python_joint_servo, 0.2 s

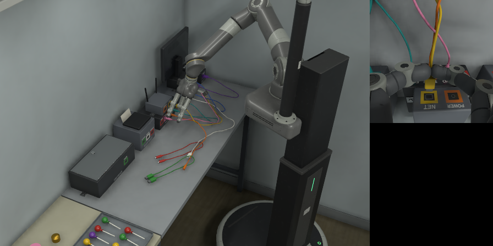R joints 33 69 58 116 -104 51 -44, 554 156 101, 15 13 -98, -36 93 6, 0, tips 0 -13 158, 30 107 170, 0 9 160, -30 107 170. Torso joints 897. Base. Camera -971 1521 1523, 60 -54 -60, -66 -75 1
arm.servo_j([0.578, 1.199, 1.016, 2.023, -1.823, 0.897, -0.776])
arm.gripper.move(0.000)
arm.move_thumb(0.000, -0.013, 0.158)
arm.move_index(0.030, 0.107, 0.170)
arm.move_middle(0.000, 0.009, 0.160)
arm.move_ring(-0.030, 0.107, 0.170)
torso.move(0.897)
base.move(0.000, 0.000, 0.000)

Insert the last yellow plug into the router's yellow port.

arm.servo_j([0.577, 1.199, 1.015, 2.023, -1.824, 0.896, -0.778])
arm.move_thumb(0.000, -0.011, 0.157)
arm.move_middle(0.000, 0.005, 0.158)
